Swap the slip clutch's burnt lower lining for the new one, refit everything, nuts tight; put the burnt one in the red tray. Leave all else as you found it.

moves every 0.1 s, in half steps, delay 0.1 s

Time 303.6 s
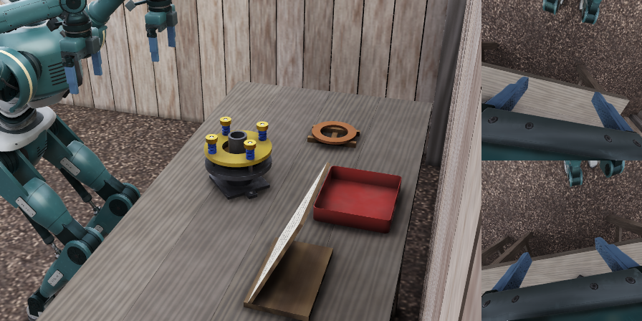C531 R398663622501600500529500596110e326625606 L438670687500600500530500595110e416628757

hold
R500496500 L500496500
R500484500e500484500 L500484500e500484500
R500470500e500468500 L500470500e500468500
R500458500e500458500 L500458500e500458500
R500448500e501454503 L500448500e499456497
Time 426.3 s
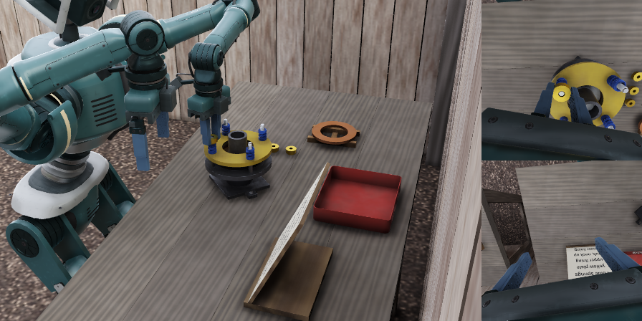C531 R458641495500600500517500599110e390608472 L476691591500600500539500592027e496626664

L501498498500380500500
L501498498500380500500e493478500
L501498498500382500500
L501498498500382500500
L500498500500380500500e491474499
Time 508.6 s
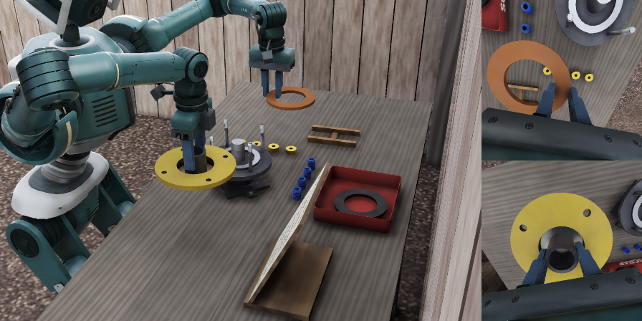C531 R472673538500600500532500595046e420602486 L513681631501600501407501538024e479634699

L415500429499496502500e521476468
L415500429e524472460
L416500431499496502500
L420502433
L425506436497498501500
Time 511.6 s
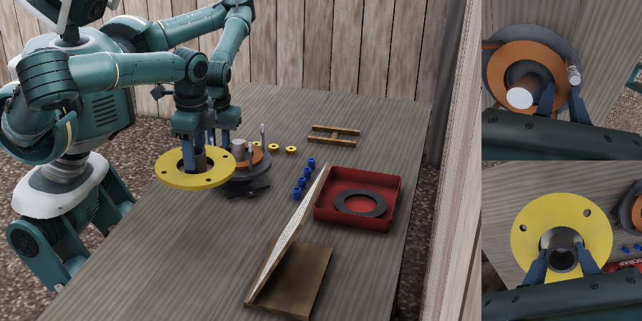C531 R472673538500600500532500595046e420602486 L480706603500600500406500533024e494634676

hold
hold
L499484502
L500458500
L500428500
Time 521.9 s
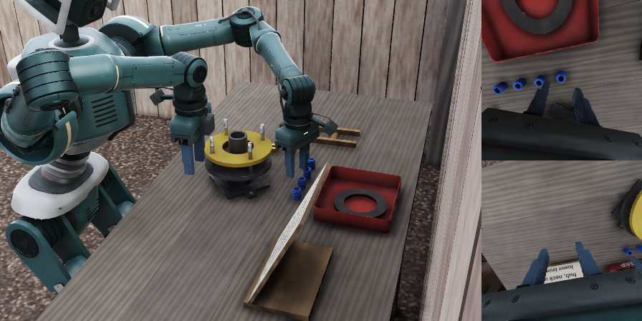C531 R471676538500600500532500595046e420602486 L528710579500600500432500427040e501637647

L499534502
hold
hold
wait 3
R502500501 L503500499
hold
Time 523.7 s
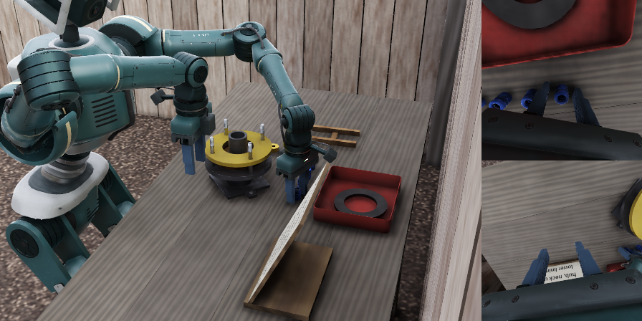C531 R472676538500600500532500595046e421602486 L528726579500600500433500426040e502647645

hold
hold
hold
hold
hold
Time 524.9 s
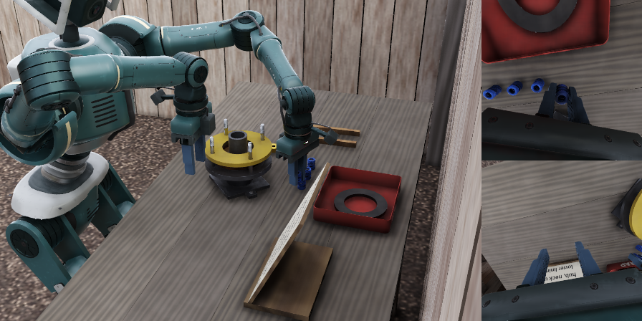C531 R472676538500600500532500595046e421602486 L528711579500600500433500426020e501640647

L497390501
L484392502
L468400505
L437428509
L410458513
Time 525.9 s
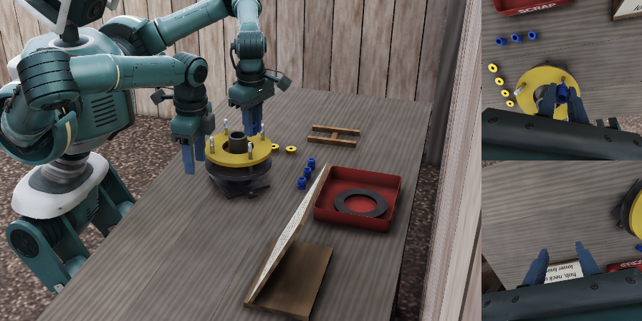C531 R472676538500600500532500595046e421602486 L501682583500600500433500426020e495621658

hold
hold
hold
L501502498
L501508498
L500512500
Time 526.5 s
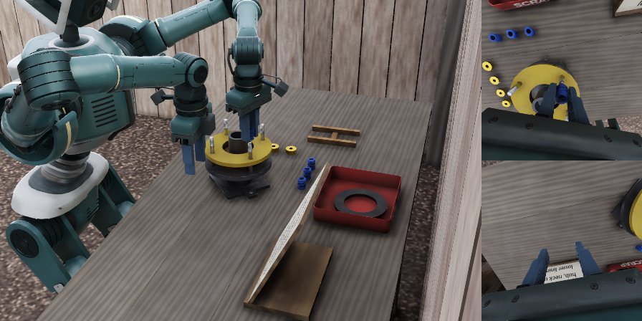C531 R472676538500600500532500595046e421602486 L500685583500600500434500425020e496622658

L500512500
L502512501
L500512500
L500510500
L500510500
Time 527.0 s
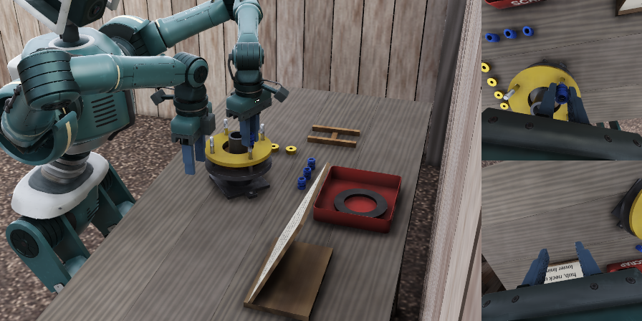C531 R472676538500600500532500595046e421602486 L500688583500600500434500425020e496624658

L500510500
L500512500
L500512500
L500512500
L500512500
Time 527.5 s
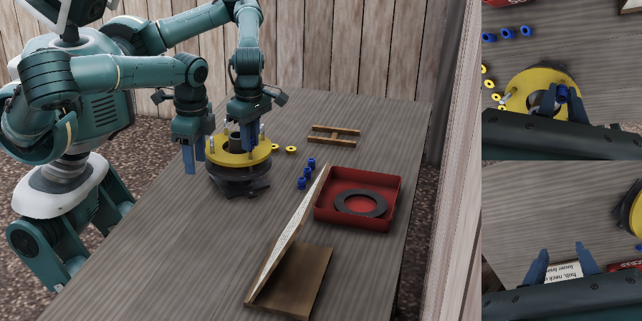C531 R472676538500600500532500595046e421602486 L500691583500600500434500425020e497625658

L500512500
L500510500
L500510500
L500512500
L500512500
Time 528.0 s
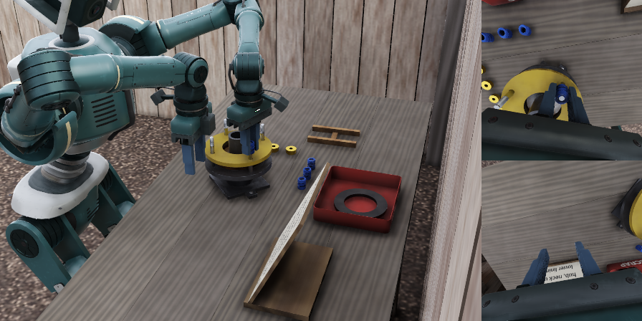C531 R472676538500600500532500595046e421602486 L500694583500600500434500425020e497626658

L500512500
L500510500
L500510500
L500510500
hold
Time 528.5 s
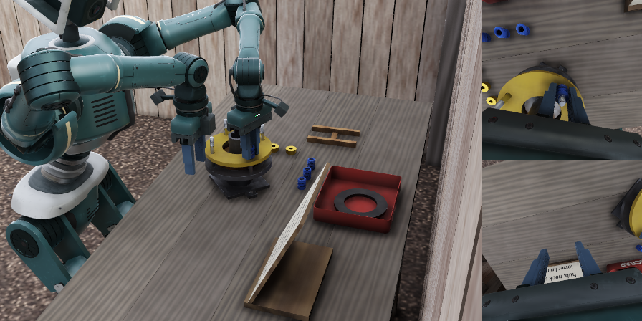C531 R472676538500600500532500595046e421602486 L500697583500600500434500425020e498628658

L500502500
hold
hold
L500500500500500500520
hold
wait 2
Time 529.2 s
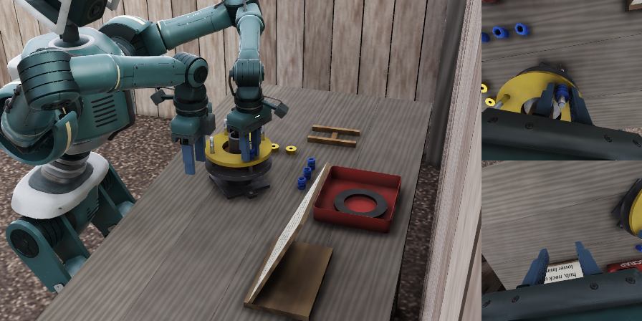C531 R472676538500600500532500595046e421602486 L500698583500600500434500425030e498628658

hold
hold
L500492500
L500476500
L500456500
L500440500
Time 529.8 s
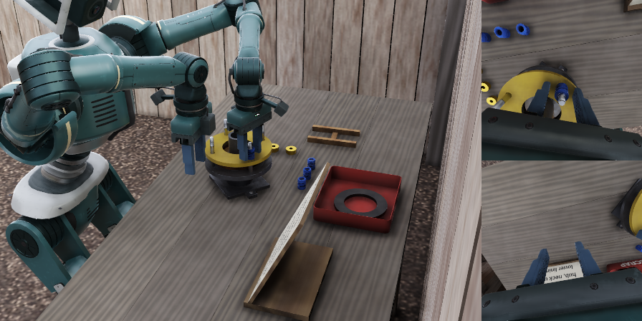C531 R472676538500600500532500595046e421602486 L500696583500600500434500425040e498627658

L520438506e488472507
L553446514
L582466521
L599486524
L602510524
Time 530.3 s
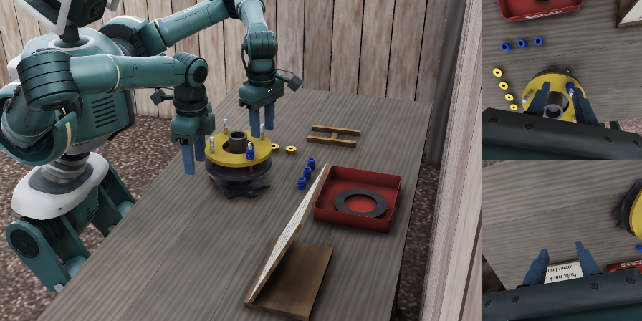C531 R472676538500600500532500595046e421603486 L510682586500600500434500425040e496623660

L593534523
L573560517
L546586511
L521600504e512540493
L507606500e510540492
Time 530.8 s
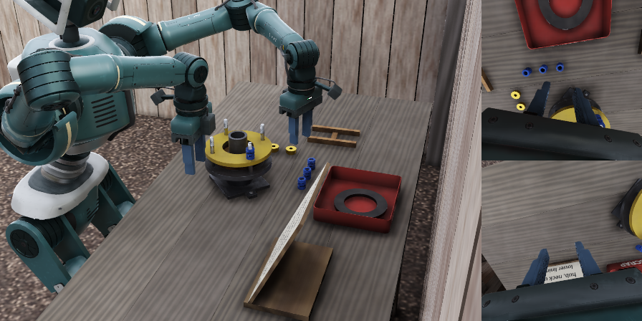C531 R472676538500600500532500595046e421602486 L531693591499600500434499425040e499632658

L501594498
L500574500
L500546500
hold
hold
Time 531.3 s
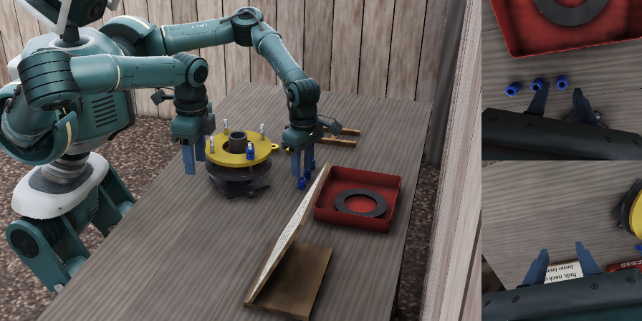C531 R472676538500600500532500595046e421602486 L532715591500600500434500425040e501641657

L500498500
hold
L500514500
L500536500
L502548501
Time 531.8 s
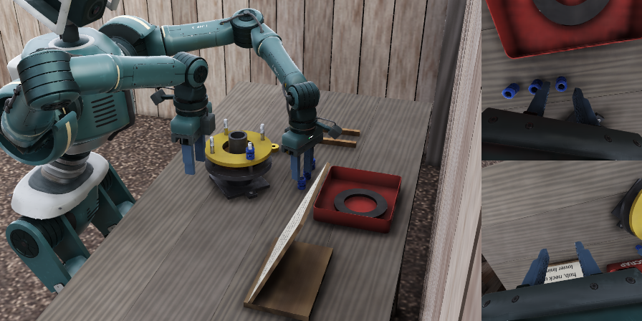C531 R472676538500600500532500595046e421602486 L532718591500600500434500425040e501641657

L502544501500502500500
L500530500
hold
hold
hold
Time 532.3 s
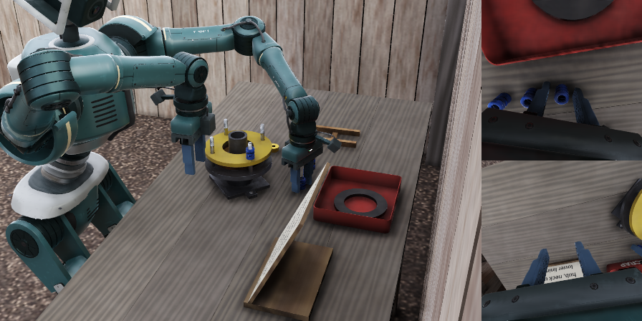C531 R472676538500600500532500595046e421602486 L532726591500600500433500426040e501646655

L500500500500500500460
hold
hold
hold
hold
hold
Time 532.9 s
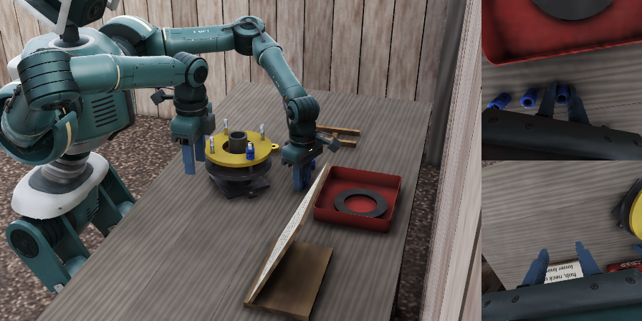C531 R472676538500600500532500595046e421602486 L532726591500600500433500426020e501646655

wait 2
L500468500
L500434500
L500406500
L499396502
L500388500
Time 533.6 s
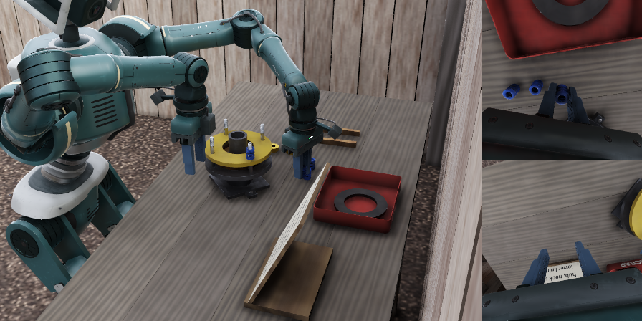C531 R472676538500600500532500595046e421602486 L532714591500600500433500426020e500641657

L497390501e489446502
L487394508e485446512
L472402517e482450524
L445428536
L424456550
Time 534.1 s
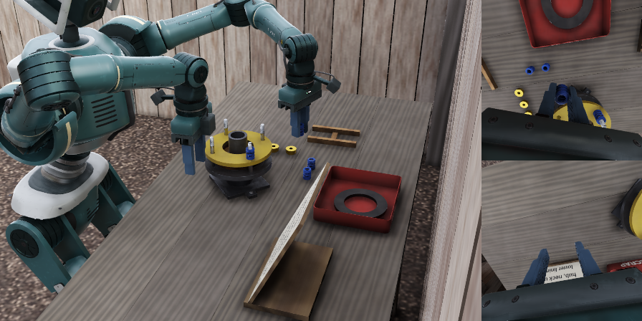C531 R472676538500600500532500595046e421602486 L529685593500600500433500426020e497627661

L415486556
L416506555
L439526539
L465534520
L487526508
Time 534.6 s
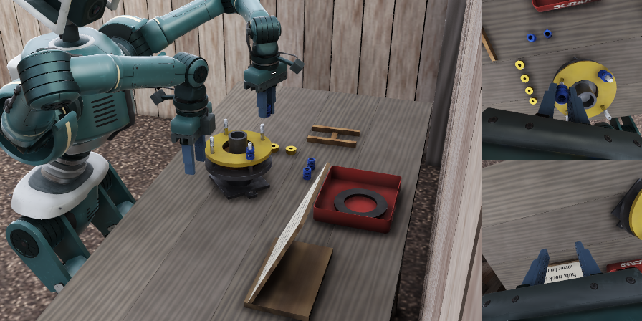C531 R472676538500600500532500595046e421602486 L510681606501600500433500426020e490625679

hold
hold
hold
L500504500
L500508500
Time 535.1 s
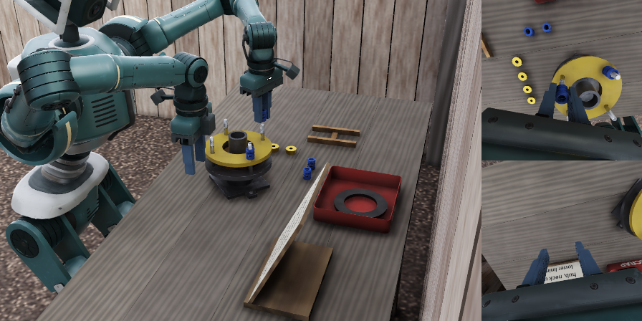C531 R472676538500600500532500595046e421602486 L508685607500600500433500426020e490627680

L500510500
L500512500
L500512500
L500510500
L500510500
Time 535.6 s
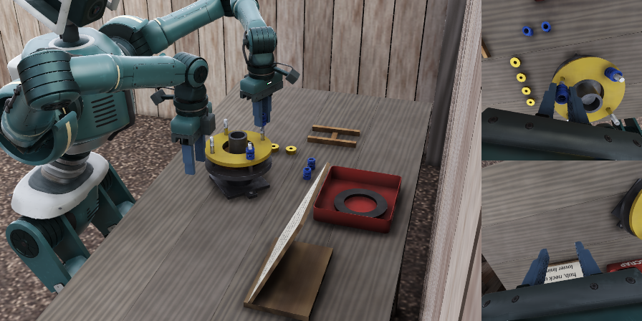C531 R472676538500600500532500595046e421602486 L508688607500600500433500426020e490628680

L500512500
L500512500
L500512500
L500510500
L500510500
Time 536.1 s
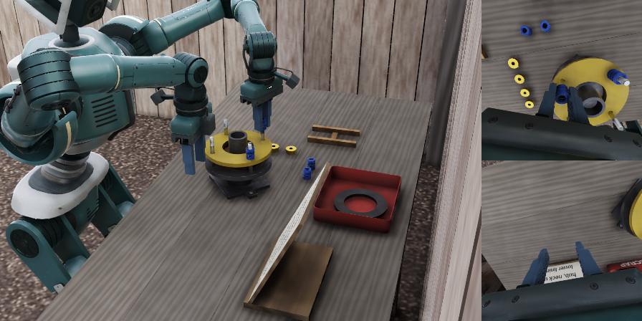C531 R472676538500600500532500595046e421602486 L508691607500600500433500426020e491629680

L500510500
L500512500
L500512500
L500512500
L500512500
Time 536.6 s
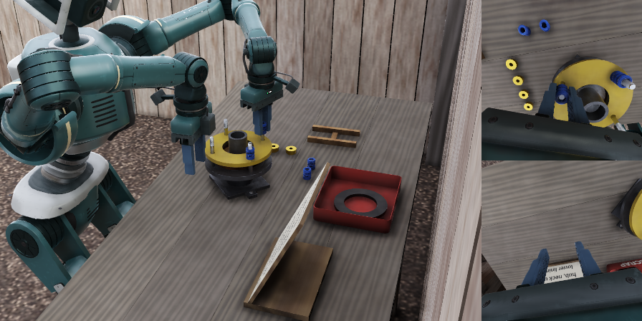C531 R472676538500600500532500595046e421602486 L508694607500600500433500426020e491630680

L500512500e501496496
L500510500
L500510500
L500512500
L500510500
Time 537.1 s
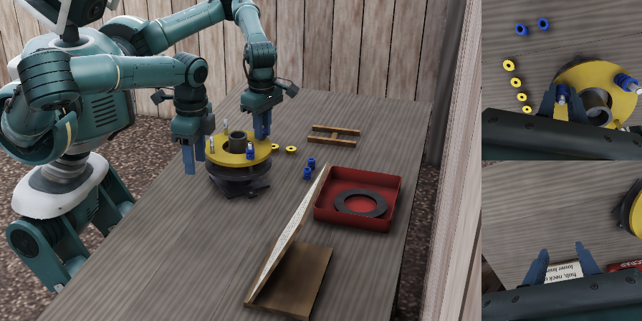C531 R472676538500600500532500595046e421602486 L508697607500600500433500426020e491630680

L500506500
hold
hold
L500500500500500500520
hold
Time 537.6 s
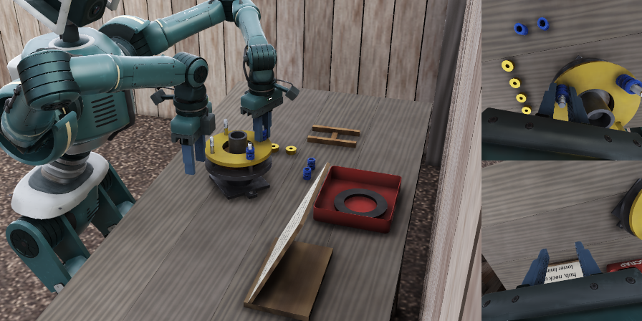C531 R472676538500600500532500595046e421602486 L508698607500600500433500426026e492631680

hold
hold
L500498500
L500486500
L500468500
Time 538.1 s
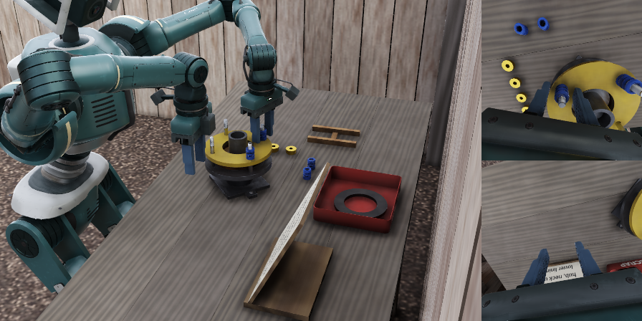C531 R472676538500600500532500595046e421602486 L508697607500600500433500426040e491631680

L500450500
L504438498
L532438495
L563452491
L585476487
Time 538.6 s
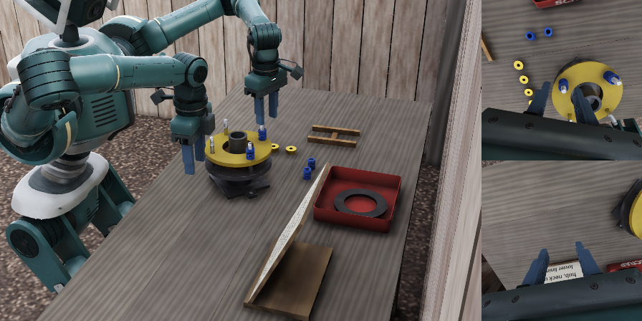C531 R472676538500600500532500595046e421602486 L513684606500600500433500426040e490627679

L595500486
L590526487e521510454
L576552490
L549578494
L526596498
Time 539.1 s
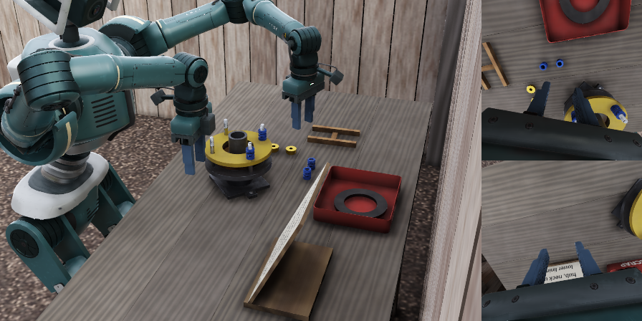C531 R472676538500600500532500595046e421602486 L535689603499600500433500426040e495629668

L510602499
L503598499500498500500
L500580500
L500558500
L500532500
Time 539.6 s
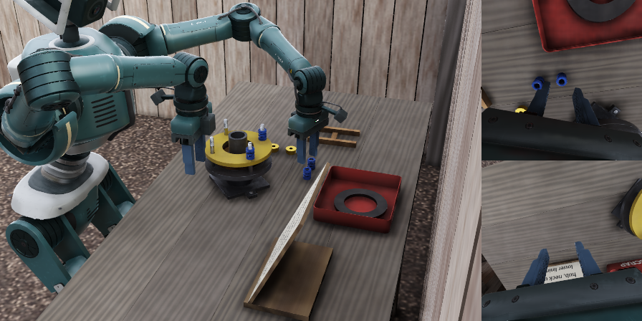C531 R472676538500600500532500595046e421602486 L537713602499600500434499425040e499640665

hold
hold
hold
L500524500
L501546498
L501550498
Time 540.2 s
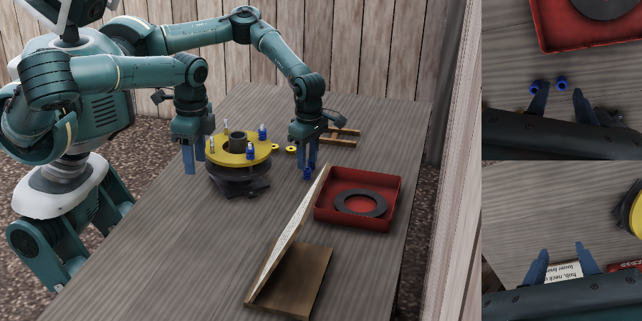C531 R472676538500600500532500595046e421602486 L537717602499600500434500425040e499643665

L500538500
L500522500
hold
hold
L500500500500500500460
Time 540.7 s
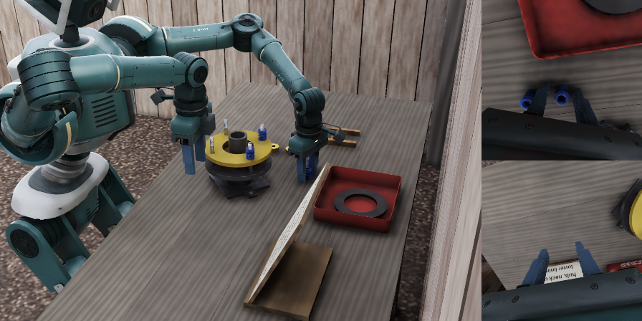C531 R472676538500600500532500595046e421602486 L537726602499600500434500425040e500647663

hold
hold
hold
hold
hold
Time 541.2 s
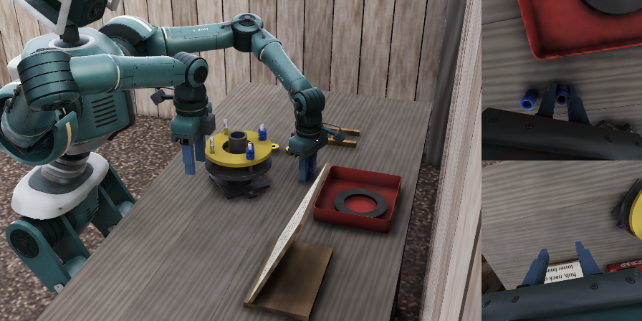C531 R472676538500600500532500595046e421602486 L537726602499600500434500425020e500647663

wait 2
L500470500e498478503
L500436500
L500410500
L500398500
L500392500
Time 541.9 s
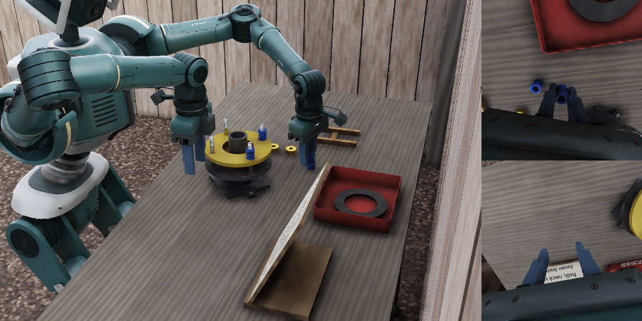C531 R472676538500600500532500595046e421602486 L537712602500600500434500425020e499641665

L497390501500500500500
L487396498
L473402494e485450505
L444424490
L417450484
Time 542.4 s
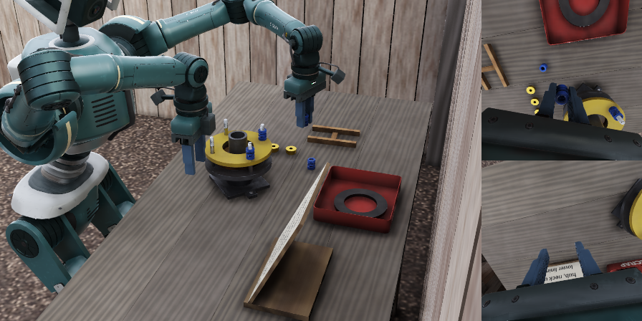C531 R472676538500600500532500595046e421602486 L533684602500600500434500425020e496628667

L402476481
L398492481
L393500480
L392502479
L393500480e494480494
